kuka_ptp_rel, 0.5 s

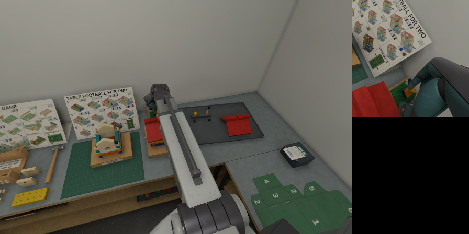R joints 19 91 64 12 -56 -28, 676 -170 245, 1 -9 -100, 100 7 0, 12, tips 15 26 121, 15 69 123, 7 36 86, -9 32 78, -18 32 70. Torso joints 713. Base. Head -36 46. Camera 19 124 912, 56 -40 -72, -58 -81 0

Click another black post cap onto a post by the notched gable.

PTP_REL {A1 11.41, A2 -4.77, A3 26.9, A4 11.98, A5 0.08, A6 -26.24}
GRIP(12.2)
